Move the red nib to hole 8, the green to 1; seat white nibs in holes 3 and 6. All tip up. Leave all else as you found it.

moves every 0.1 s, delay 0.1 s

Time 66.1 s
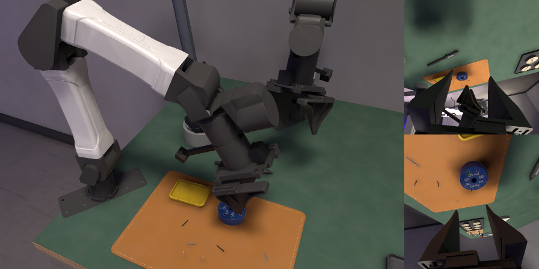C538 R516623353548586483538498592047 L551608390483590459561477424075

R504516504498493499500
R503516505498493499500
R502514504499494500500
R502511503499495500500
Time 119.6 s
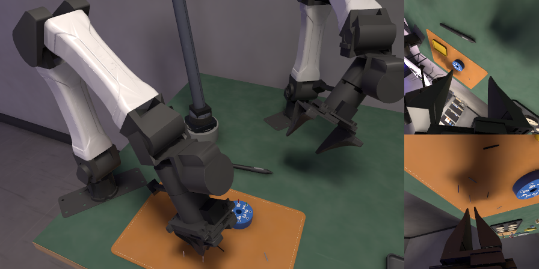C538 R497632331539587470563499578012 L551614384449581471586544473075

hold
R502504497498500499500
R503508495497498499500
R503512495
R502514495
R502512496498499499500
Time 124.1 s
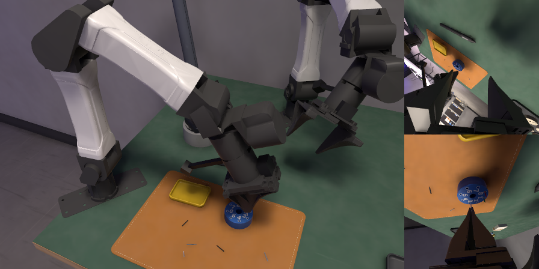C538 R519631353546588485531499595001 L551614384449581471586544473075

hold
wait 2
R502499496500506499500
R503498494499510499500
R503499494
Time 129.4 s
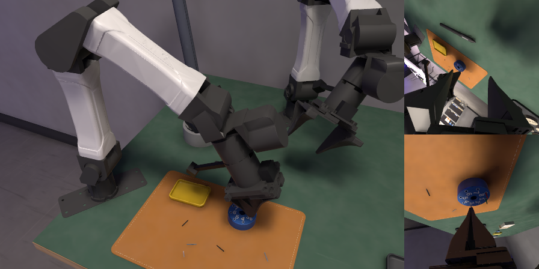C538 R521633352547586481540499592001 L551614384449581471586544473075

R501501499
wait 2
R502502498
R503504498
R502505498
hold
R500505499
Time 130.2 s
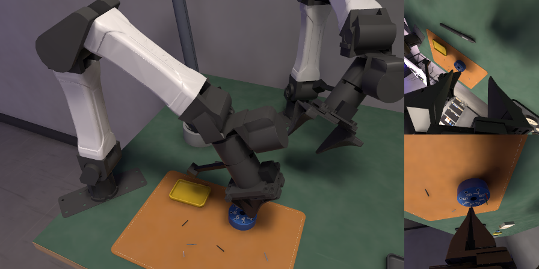C538 R522634351547586480540499592001 L551614384450581471586544473075

hold
hold
R498504500500499501511
hold
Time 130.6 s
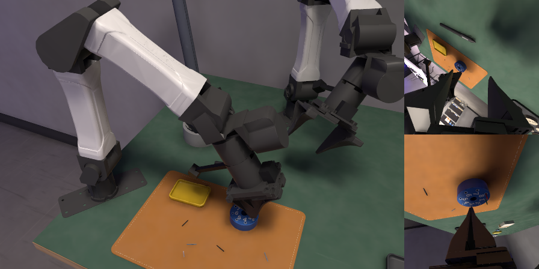C538 R522634351548585480540499592002 L551614384450581471586544473075

R499503500
hold
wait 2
R497496501500502502500
R493491501501504503500
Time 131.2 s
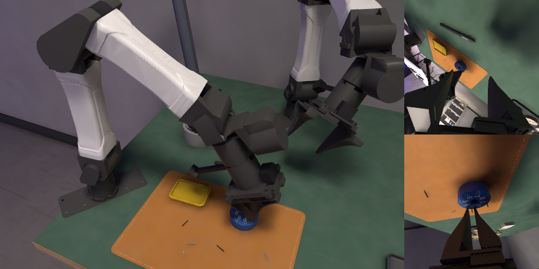C538 R522635351547586480540499592012 L551614384450581471586544473075

R486486498501506504500
R476484494501508504500
R464487489501509504500
R454492483501509504500
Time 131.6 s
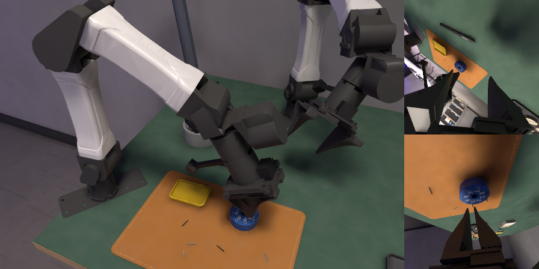C538 R520630351546586479543499590012 L551614384450581471586544473075

R444498480502510504500
R440502478502510504500
R441503478502510504500
R445503478502509503500
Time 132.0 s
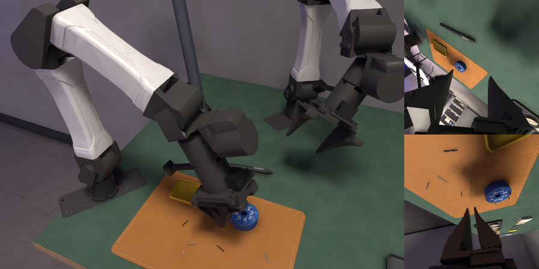C538 R504629342542587473555499583012 L551614384450581471586544473075

R454504479501508501500
R464505480500508499500
R477509486499507499500
R488512491500506499500
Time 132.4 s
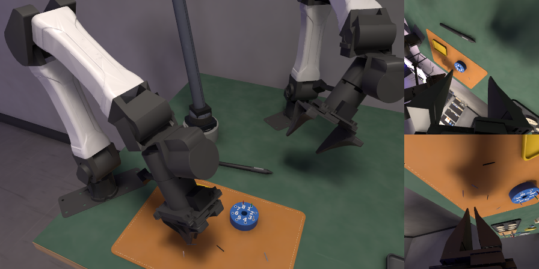C538 R490630335537588469565500576012 L551614384450581471586544473075

R497509496
R501505497500502499500
R502502498
hold
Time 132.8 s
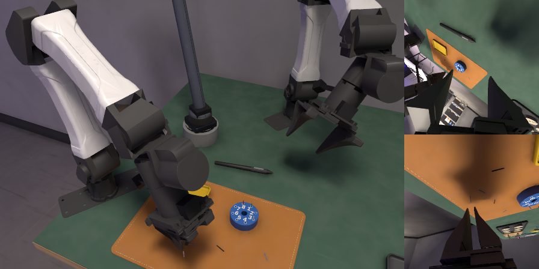C538 R487633334535588468568500574012 L551614384450581471586544473075

R502500499
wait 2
R504504498499501498500
R505508498499502497500
R505512498
R505513498
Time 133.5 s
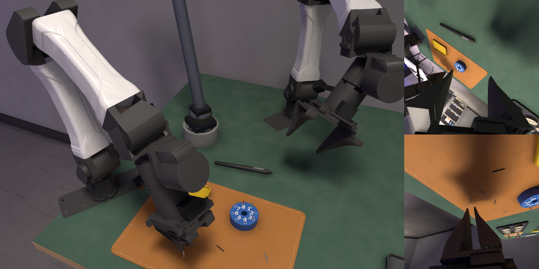C538 R487634334535588468568500574012 L551614384450581471586544473075

R504511497500501498500
R503508498500501499500
R503505498
R502502499
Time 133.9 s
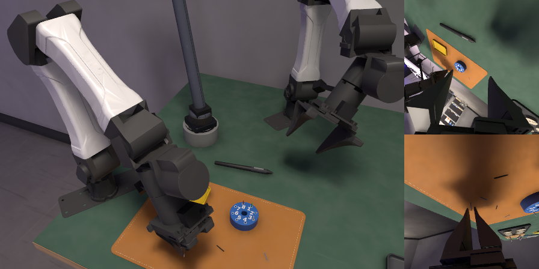C538 R487637334535588468569499573012 L551614384450581471586544473075

hold
hold
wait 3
R502500500500501499497
hold
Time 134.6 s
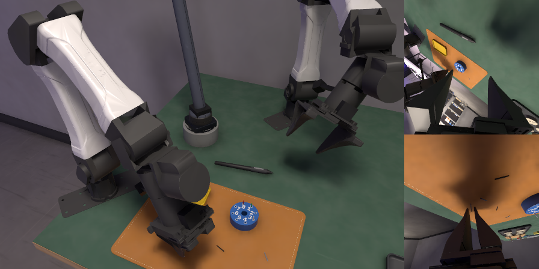C538 R487638334535588468569499573012 L551614384450581471586544473075

R502500500500501499497
R501500499
hold
hold
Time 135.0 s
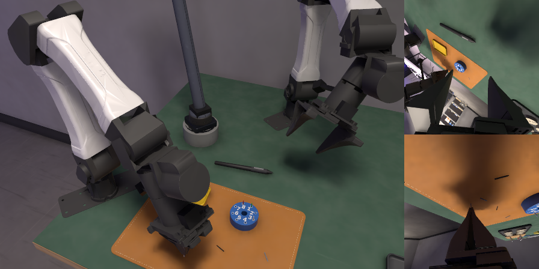C538 R487638334535588468569499572001 L551614384450581471586544473075

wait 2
R498496503501500501500
R496490506503499502500
R497480508503497503500
R501473510502495502500
R511476517502489502500
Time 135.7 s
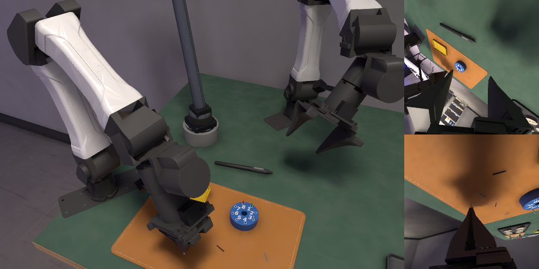C538 R488634334535588468569499573001 L551614384450581471586544473075

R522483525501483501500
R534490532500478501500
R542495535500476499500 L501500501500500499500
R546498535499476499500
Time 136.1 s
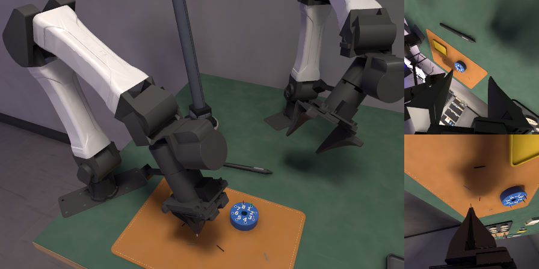C538 R496629341540588474556500583001 L551614384450581471586544473075

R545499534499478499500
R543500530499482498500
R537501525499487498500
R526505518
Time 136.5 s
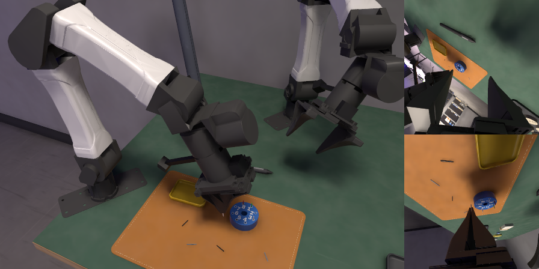C538 R508629352544588483536500593001 L551614384450581471586544473075

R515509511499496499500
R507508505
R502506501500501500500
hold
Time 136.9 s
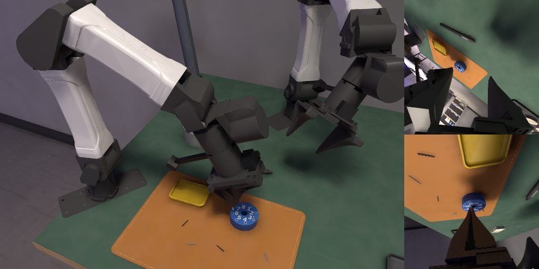C538 R512631356545588486530500595001 L551614384450581471586544473075

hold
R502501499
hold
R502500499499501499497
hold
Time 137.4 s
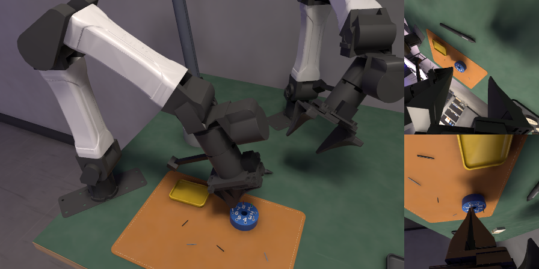C538 R512632356544589486530500595001 L551614384450581471586544473075

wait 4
R496500500501500503500
R492499502502500507500
R491498502504499512500
R492498502505499516500
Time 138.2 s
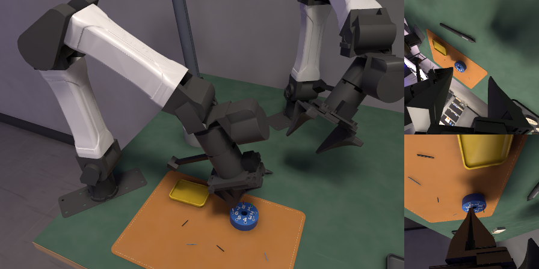C538 R512632356544589486530500595001 L551614384450581471586544473075

R494500501505499515500
R496502500
R495502501
R496502501502499504500
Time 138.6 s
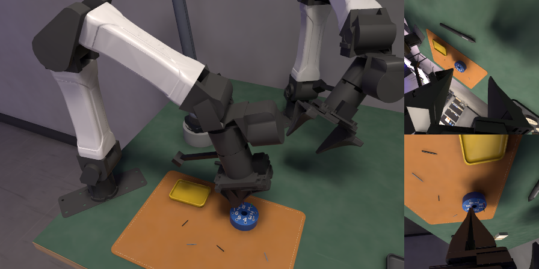C538 R513631356534593489531500595001 L551614384450581471586544473075

hold
hold
R499500502
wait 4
R500503501501500499500
R502505501501501498500
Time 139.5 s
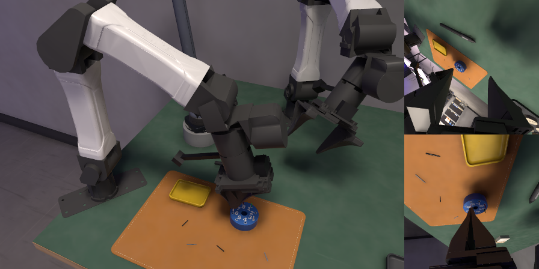C538 R512631355532594489531500595001 L551614384450581471586544473075

R503507501
R504507500500501498500
R505505500
hold
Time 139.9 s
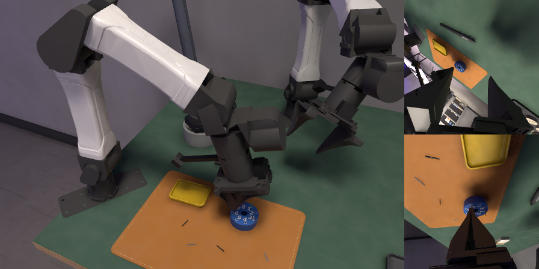C538 R512633356531594490531500595001 L551614384450581471586544473075

R503504500
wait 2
R503501500501501499500
R503499500501501500500
R504499500
